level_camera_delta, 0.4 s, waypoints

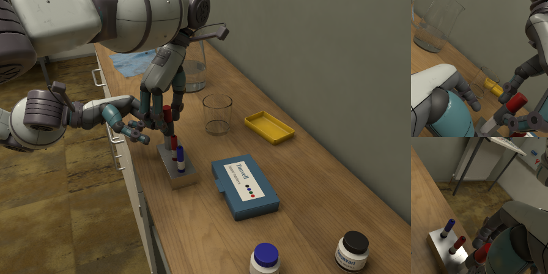R -99 436 685, 0 100 0, -60 0 -80, 31, tips 22 32 153, 34 84 155, 9 84 154. L -144 482 703, 82 38 -43, -46 -1 -89, 27, tips 22 -25 153, 22 -90 154, 8 -54 93. Base. Camera 556, -1 58 81, 100 2 0

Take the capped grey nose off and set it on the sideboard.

R501499499500596501499t500500500i500500500m500500500 L501500499500500500499t500500500i500499500m500500500 B500500500
